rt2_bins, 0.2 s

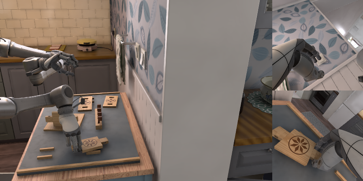R 670 -307 859, 0 0 -100, 40 -92 0, 24, tips 15 31 134, 26 71 135, 7 71 135, -11 44 69. L 637 -79 1138, 85 -23 -47, -45 13 -88, 34, tips 14 -26 134, 25 -76 135, 7 -76 135, -11 -43 72. Base. Camera 893 -1191 1467, 4 93 -37, 100 -4 0

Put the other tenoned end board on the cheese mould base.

0 129 131 140 131 129 133 233 128 130 127 128 127 128 128 127 128 128 128 126 128 128 128 128 128 128 172 128 128 128 128 128 128 128 128 128 128 128 128 128 128 128
